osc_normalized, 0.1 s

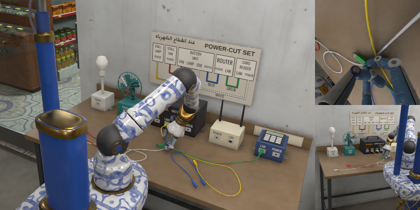R 497 26 9, -24 36 -90, 20 -89 -41, 14, tips 0 28 102, 8 2 134, -8 2 134. Base. Camera -720 -619 894, 78 45 -43, 52 -86 4

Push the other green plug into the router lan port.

[0.000, 0.000, 0.000, 0.000, 0.000, 0.000, 1.00, 0.000, 0.000, 0.000, 0.000, 0.000, 0.000, 0.000, 0.000, 0.000, 0.000, 0.000, 0.000]
